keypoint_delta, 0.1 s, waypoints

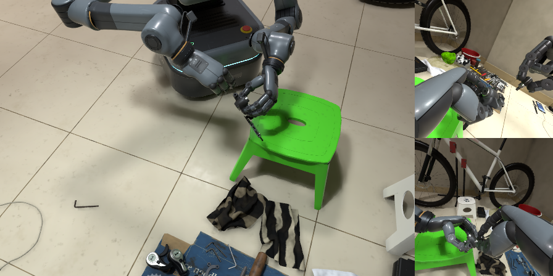R 50 624 636, 45 87 21, 64 -15 -75, 1, tips 17 34 123, 24 57 125, 6 45 63, -14 42 56. L 106 708 639, -78 51 -37, -41 3 91, 23, tips 17 -25 123, 25 -67 124, 6 -63 125, -14 -60 120. Camera 1052, 0 81 59, 100 0 0

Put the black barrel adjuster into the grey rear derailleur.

R500500500502500496496502502t504512497i499488495m500500500r500500500 L500498500505500488494501513t505464486i498521492m500512495r500503499
